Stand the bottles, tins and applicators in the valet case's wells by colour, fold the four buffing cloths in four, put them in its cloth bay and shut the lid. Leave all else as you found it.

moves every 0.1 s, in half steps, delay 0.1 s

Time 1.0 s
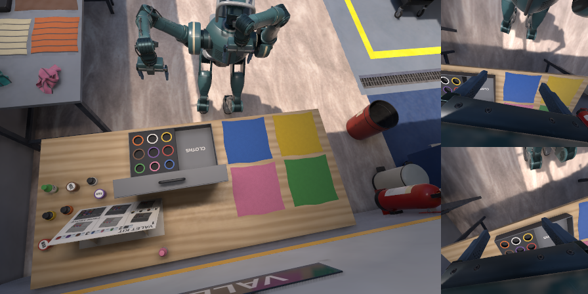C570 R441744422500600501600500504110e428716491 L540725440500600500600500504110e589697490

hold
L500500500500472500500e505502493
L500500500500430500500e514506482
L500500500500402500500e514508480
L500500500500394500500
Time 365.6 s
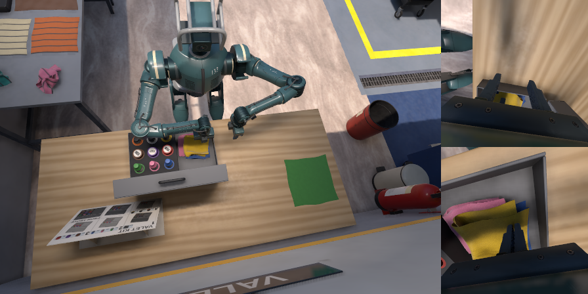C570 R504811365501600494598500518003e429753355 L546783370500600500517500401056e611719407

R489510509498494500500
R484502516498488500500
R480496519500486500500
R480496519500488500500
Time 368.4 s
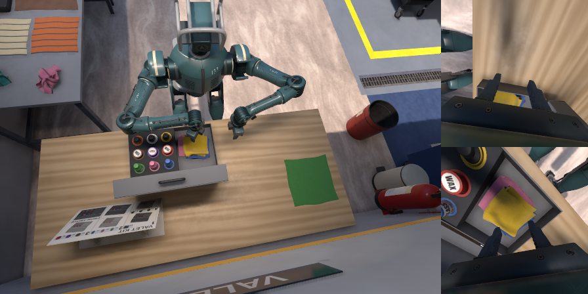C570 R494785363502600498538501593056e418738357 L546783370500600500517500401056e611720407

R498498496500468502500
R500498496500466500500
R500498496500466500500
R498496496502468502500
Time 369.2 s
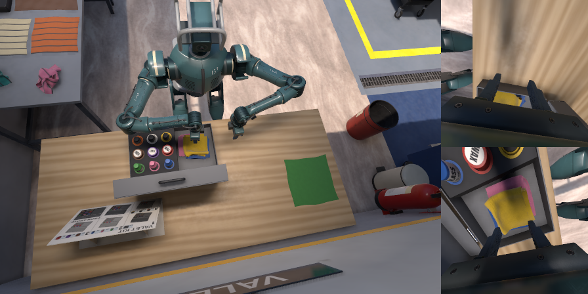C570 R493784361500600500491500600056e418738356 L546783370500600500517500401056e611720407

R500498498500484500500
R500500498500492500500
R500500500
hold
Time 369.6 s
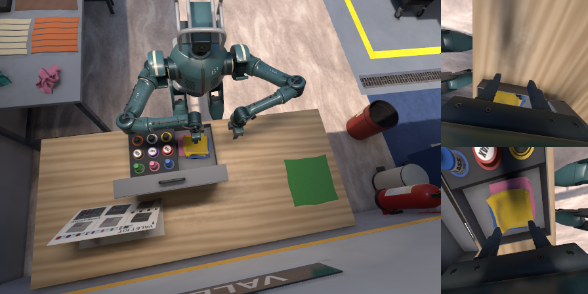C570 R493783361500600500483500599056e418738357 L546783370500600500517500401056e611720407

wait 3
B500502500
B501505500
B503509500
B504513500
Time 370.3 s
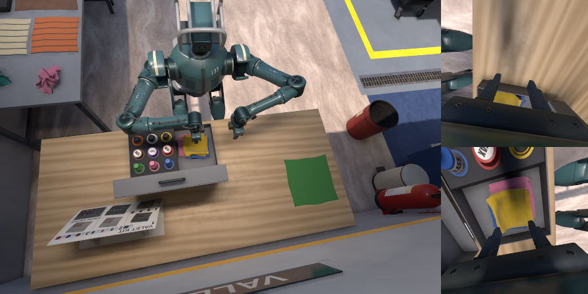C570 R494783361500600500483500599056e420738356 L547783370500600500517500401056e613720407

B504517500
B505520501
B506523501
B507526501
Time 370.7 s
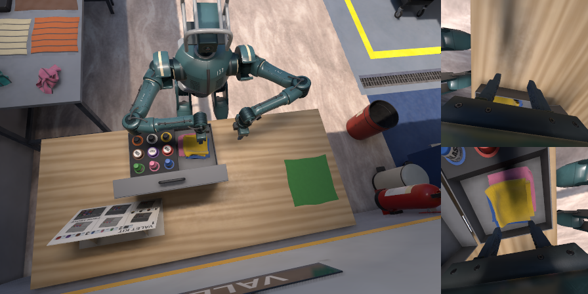C570 R502783361500600500483500599056e429738356 L555783370500600500517500401056e621720407

B507529500
B508532500
B508534500
B509535501
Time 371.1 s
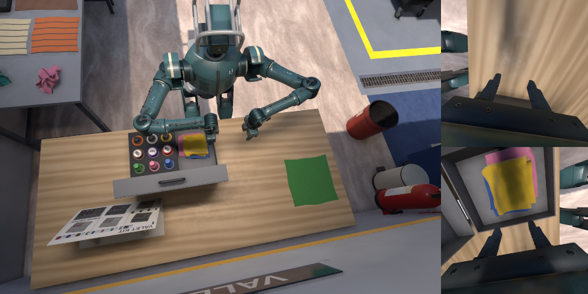C570 R515783360500600500483500599056e442738355 L568783369500600500517500401056e635720406

B509537501
B510538501
B510539500
B510540501
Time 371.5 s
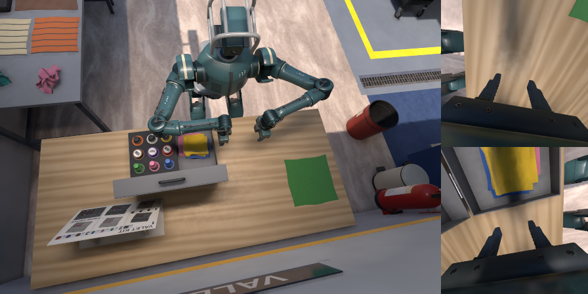C570 R531783359500600500483500599056e459738354 L584783368500600500517500402056e651720405

B510540501
B510540501
B510539500
B510538500
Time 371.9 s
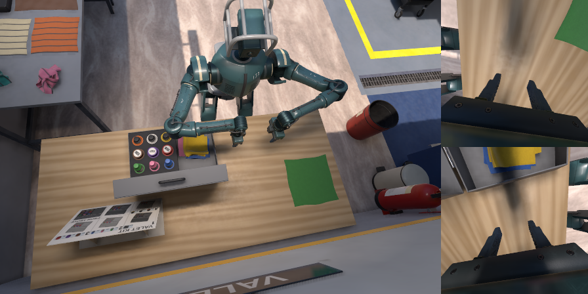C570 R549783358500600500483500598056e477738353 L602783368500600500517500402056e669720405

B510537501
B509536501
B508533501
R500500500 B508531500
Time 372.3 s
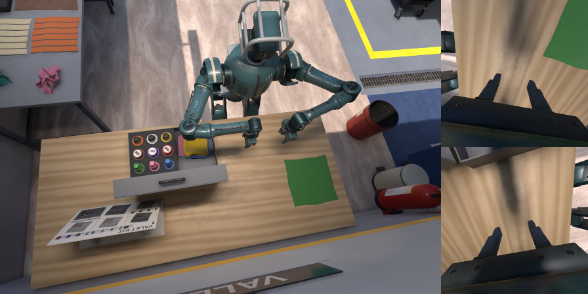C570 R565783357500600500482500598056e493738352 L618783367500600500518500402056e685720404

B507528500
B506526500
B506523501
B505519501
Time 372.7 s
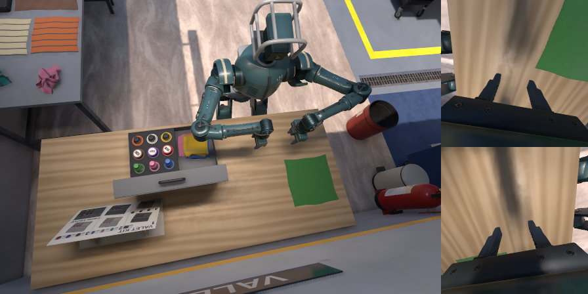C570 R577783357500600500482500598056e504738352 L630783367500600500518500402056e696720404

B504515500
B503512500
B502509500
B501505500
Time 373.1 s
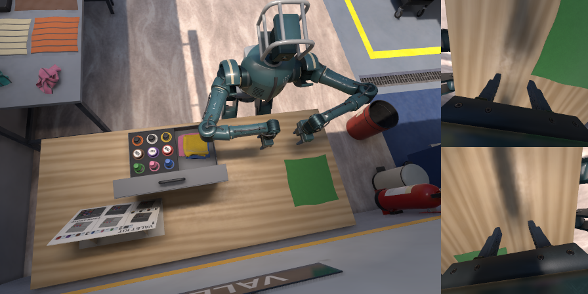C570 R584783357500600500482500598056e510738351 L637783366500600500518500402056e702720404

hold
hold
B501501500
B501503500
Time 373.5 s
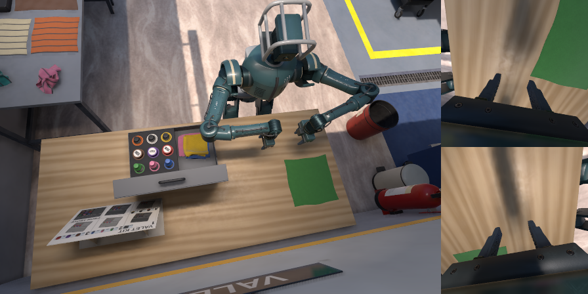C570 R584783357500600500482500598056e510738351 L637783366500600500518500402056e702720404

B501504500
B501505500
B501506500
B502506500
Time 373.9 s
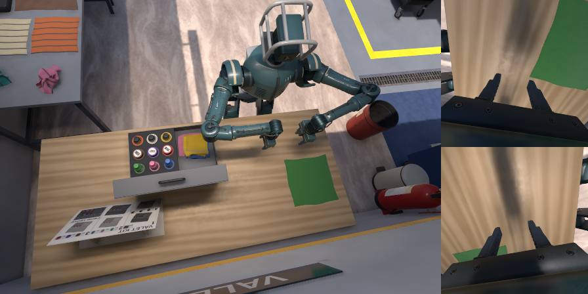C570 R586783356500600500482500598056e512738351 L639783366500600500518500402056e704720404

B502507501
B502507501
B502508500
B502509500
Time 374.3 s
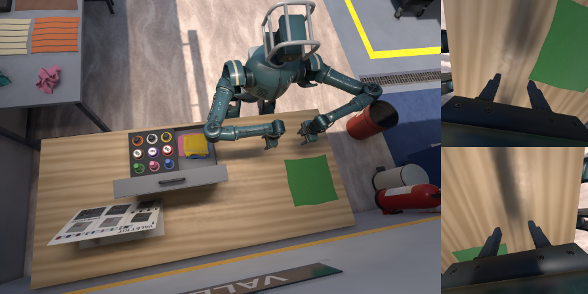C570 R590783356500600500482500598056e516738351 L642783366500600500518500402056e708720404

B502510500
B502510500
B503510500
B503510500
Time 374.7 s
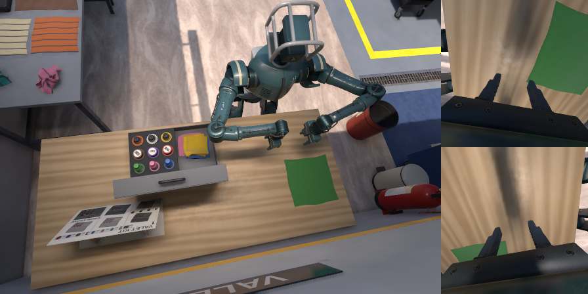C570 R594783356500600500482500598056e520738351 L647783366500600500518500402056e712720403

B503510500
B502511500
B503511500
B503511500
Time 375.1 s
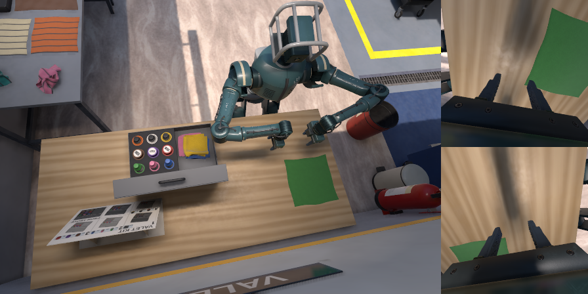C570 R598784356500600500482500598056e525738351 L651783366500600500518500402056e717720403

B503510501
B502510501
B502510500
B502510500
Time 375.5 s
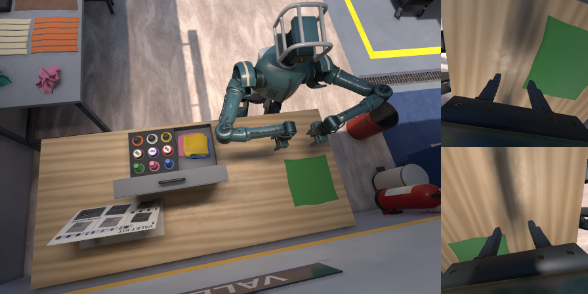C570 R603783356500600500482500598056e529738350 L656783366500600500518500402056e721720403

B503509500
B503509500
B502508500
B502508500
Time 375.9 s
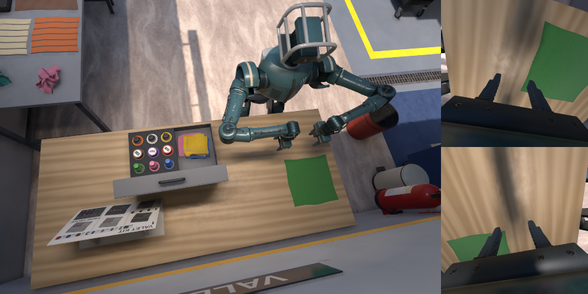C570 R607784355500600500482500598056e533738350 L660783365500600500518500402056e725720403

B502507500
B501506500
B501505500
B501504500
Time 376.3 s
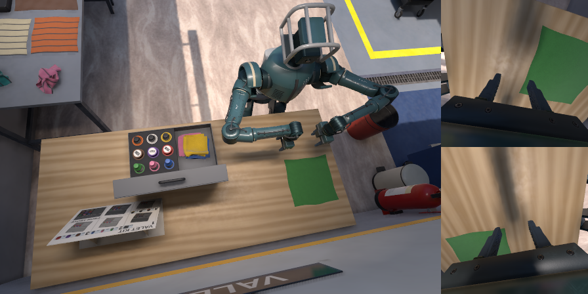C570 R610784355500600500482500598056e536738350 L663783365500600500518500402056e728720403

B501504500
hold
B501502500
hold
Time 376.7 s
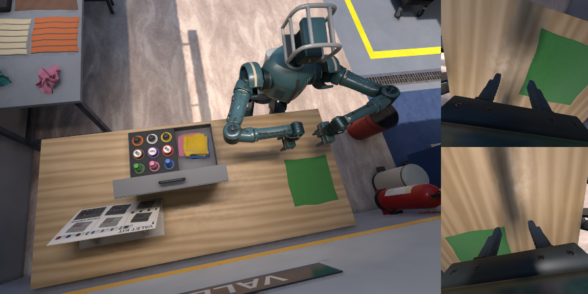C570 R611783355500600500482500598056e537738350 L664783365500600500518500402056e729720403

hold
hold
hold
hold
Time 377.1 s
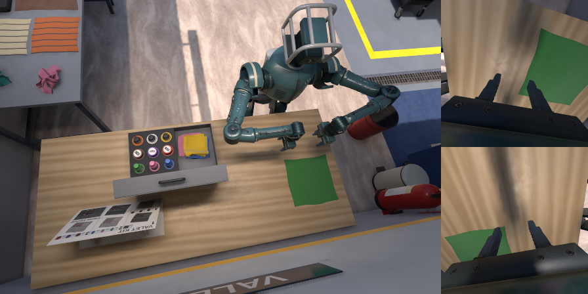C570 R612783355500600500482500598056e537738350 L664783365500600500518500402056e729720403

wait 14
R510506487 L510506485
R522514469 L522514469
R536522451 L534524450
R547528438 L543530436502502500500
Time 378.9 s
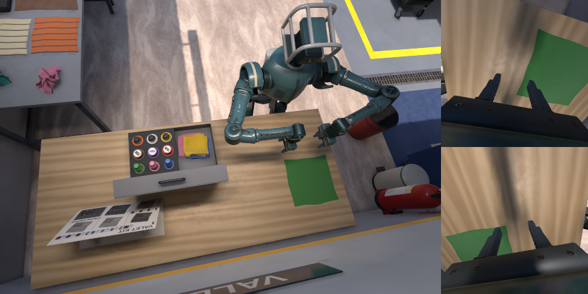C570 R615785351500600500482500598056e541740349 L667785361500600500518500402056e730722402

R552530431 L548532430
R552532431 L548532430e492516485
R552530431 L548532430500500498500e488514481
R550532432 L548530430e485518478
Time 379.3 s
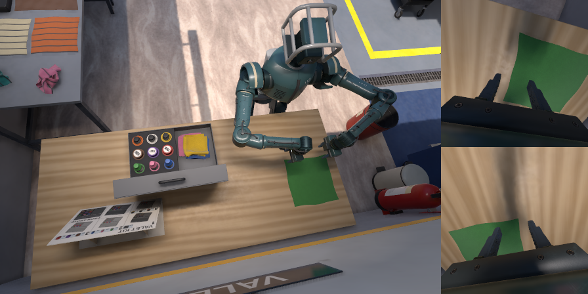C570 R626792337500600501482499598056e553743347 L677792346499600502517502402056e728726399

R550534432 L548534432e483524474
R550536434 L546538432500502500500e478524470
R545546438 L541546437
R539556441498502500500 L537556439
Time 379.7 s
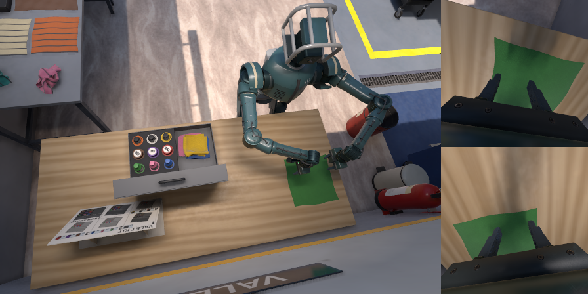C570 R636799323500600501482499598056e567746348 L687800332500600503516503401056e724731393

R532566446 L532566446500500498500
R527570454 L527570454
R515560472 L513560474
R505546489 L505546491
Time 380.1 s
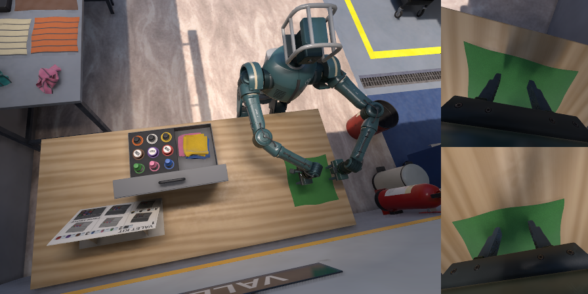C570 R642813313500600501483499599056e579752351 L693813321500600504516503401056e718740387

R500532500 L500530498
R500524500 L500524500
R500518500 L500516500e498498500
R500512500 L500512500e498496500
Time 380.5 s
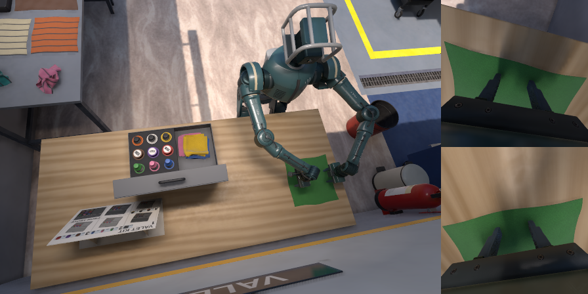C570 R643819312500600500483500599056e580755352 L693820321500600503516503401056e717742387

Le498500498
hold
hold
hold
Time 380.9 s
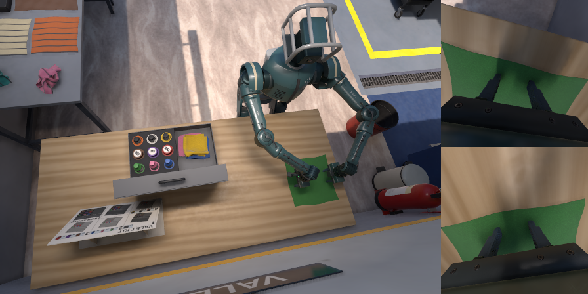C570 R643819312500600500483500599056e580755352 L693820321500600502516502401056e717742387

R502508500 L500508500
R502508500500500500493 L500508500500500500494
hold
L500508500502500502493
hold
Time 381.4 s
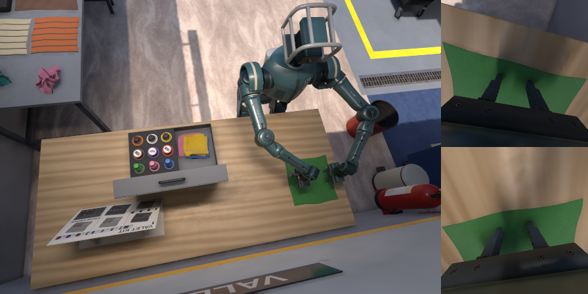C570 R643819312500600500483500599050e580755352 L693820321500600502516502401050e717742387

hold
R500508498500500498494 L500510500500500500495
hold
R500510500500500500500 L500508502502500500500
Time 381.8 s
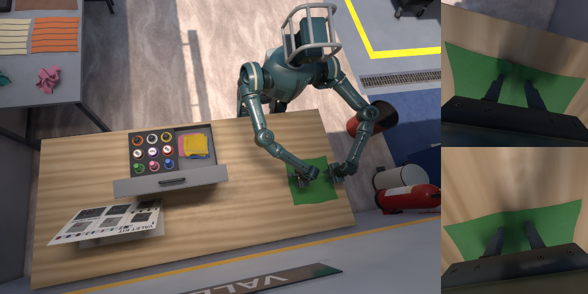C570 R643819312501600500483500599044e580755352 L693820321500600502517502401045e717742387

hold
hold
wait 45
R500510498500500500494 L500510502502500500493
hold
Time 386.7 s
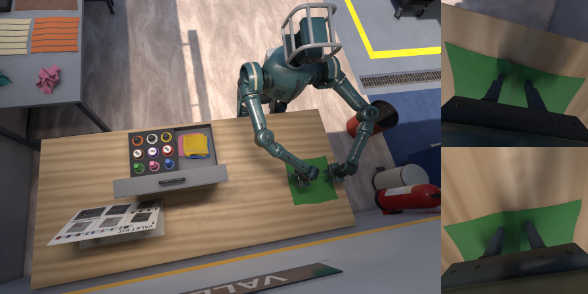C570 R643819312500600500483500599039e580755352 L693820321500600502517502401044e717742387

hold
hold
R500510500500500500493 L500508502502500502494
hold
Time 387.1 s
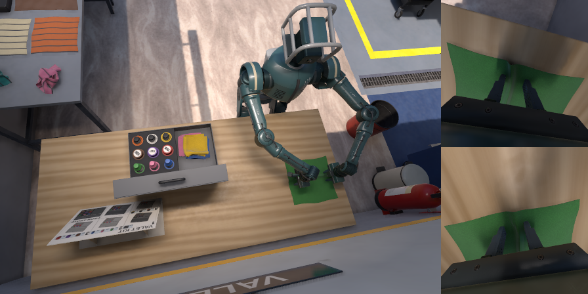C570 R643819312500600500483500599032e580755352 L693820321500600502517502401032e717742387

hold
hold
R500510498500500500494 L500510502500500500494
hold
L500508502502500500500
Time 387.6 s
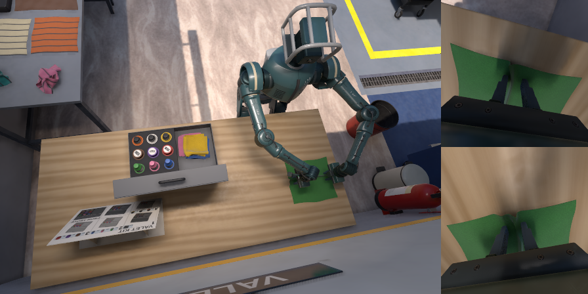C570 R643819312500600500483500599026e580755352 L693820321500600502517502401026e717742387

hold
hold
hold
R500510500500500500494 L500510500500500500494
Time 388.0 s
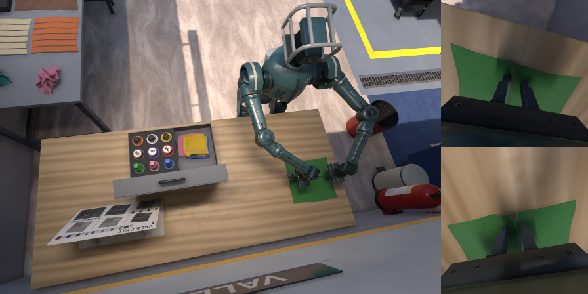C570 R643819312500600500483500599026e580755352 L693820321500600502517502401026e717742387

hold
R500510498500500500493
L500508502502500500493
hold
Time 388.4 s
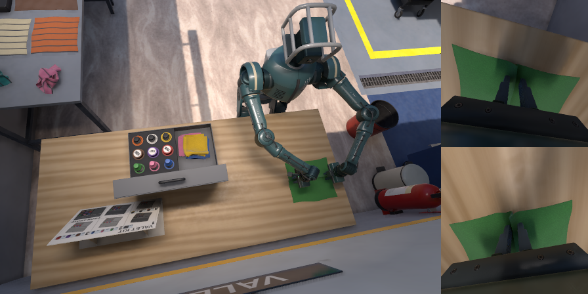C570 R643819312500600500483500599014e580755352 L693820321501600502517502401014e717742387

hold
hold
R500510498500500500495 L500508500500500502495
hold
R500510498500500500497 L502508500500500500497
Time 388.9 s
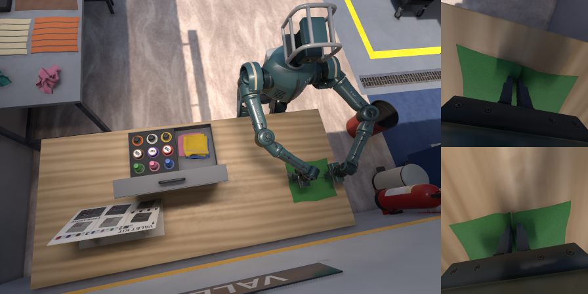C570 R643819312500600500483500599009e581755352 L693820321500600502517502401009e717742387

hold
R500510498500500500497 L502508498500500500497
hold
hold
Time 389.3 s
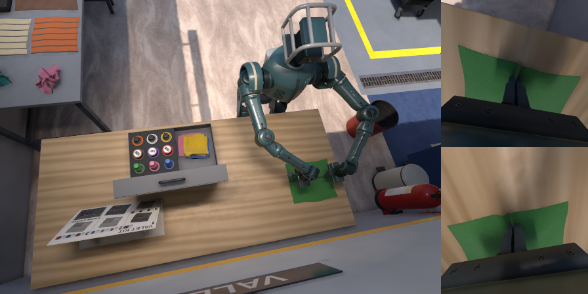C570 R643819312500600500483500599002e580755352 L693820321500600502516502401002e717742387

L502508500502500500504
hold
R498510498500500500504
hold
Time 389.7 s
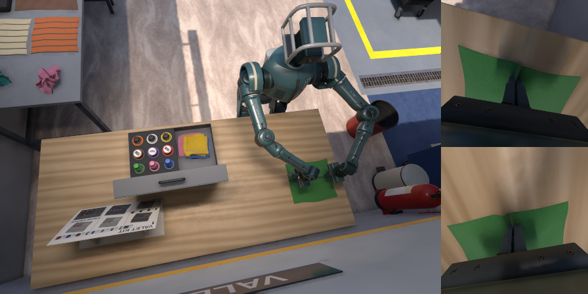C570 R643819312500600500483500599002e580755352 L693820321500600502516502401003e717742387

L502508500500500500500
hold
hold
R498494500e494490497 L500494502
R498478504e491480493 L500478504
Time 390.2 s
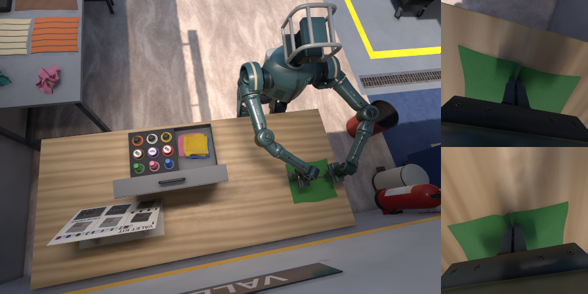C570 R643819312500600500483500599002e580754352 L693820321500600502516502401003e717742387

R499452508 L499452508
R498434514 L496434515
R494430519 L494428519
R492432521 L493432523
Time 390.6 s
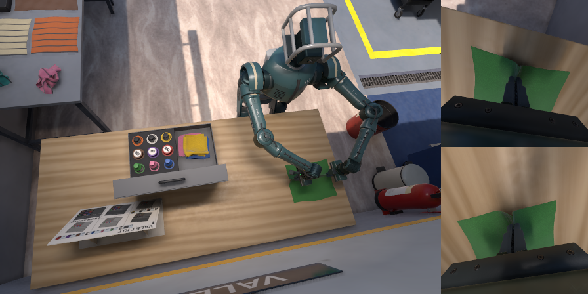C570 R642809314500600500483500599002e576748350 L692810323501600502516502401003e721736390

R489434527 L487436528e517462520
R486436532 L486438532e514462518
R484442538 L482442536e517466524
R483446540502500500500 L481444541
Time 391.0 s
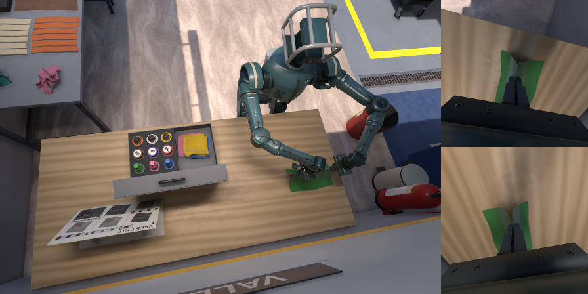C570 R640795320500600500483500599002e569742348 L690796329501600502517502401003e725728395

R479450547 L477452547
R476458551e461478497 L476458553e512488515
R475470557e459482497 L475468557e519484528
R471480560 L471478562500500502500e517480528
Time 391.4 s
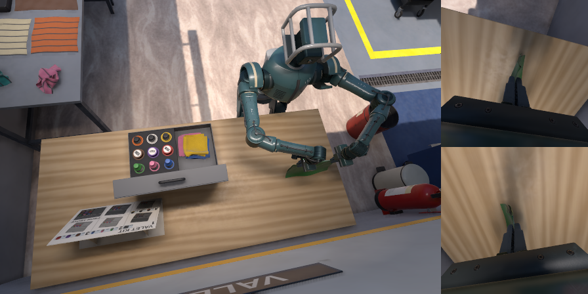C570 R635785331500600500483500599002e561738347 L685786339501600502516502401003e729724400

R469488562 L471490564e517486528
R469496564 L470496566e517494526
R471500564 L470500566e515496522
R469500564 L469500564e513492521
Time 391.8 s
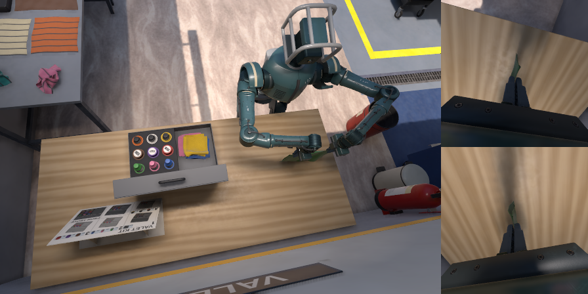C570 R629783344500600500483500599002e554738347 L679784353501600502517501401003e732722406

R469502564 L469502564e510496517
R469502564 L470502566e508496515
R469500564 L470500566
R471500564 L471500564
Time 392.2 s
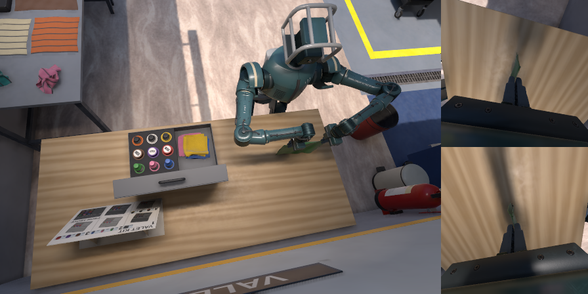C570 R622783358500600500483500599002e548738348 L673784367501600501517501401003e734721409

R478502549 L478500549
R486502532 L486500532
R492500515 L494502517
R497500504
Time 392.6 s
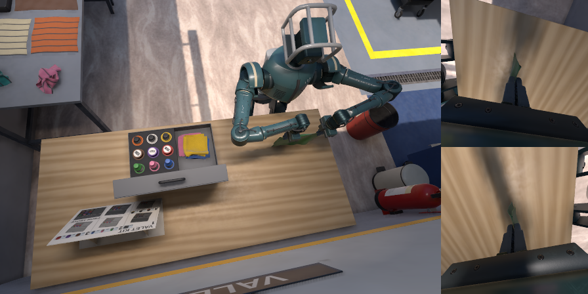C570 R618783367500600500483500599002e546739348 L669784376501600502516501401003e735721411

L500500500
hold
hold
hold
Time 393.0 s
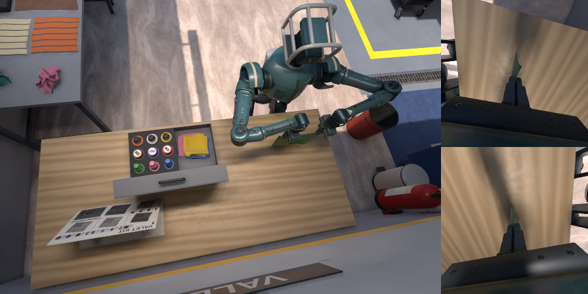C570 R618783367500600501483499599002e546739348 L669784377501600502517502401003e735721411

hold
hold
hold
hold
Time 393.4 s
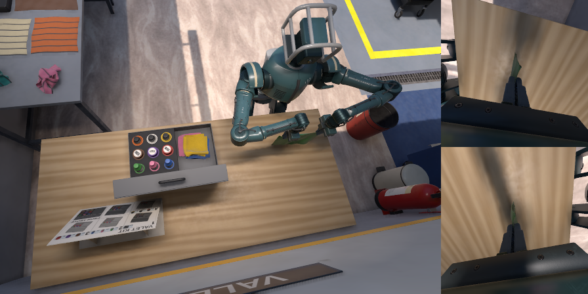C570 R618783367500600501483499599002e546739348 L669784377501600502517502401003e735721411

hold
hold
hold
hold
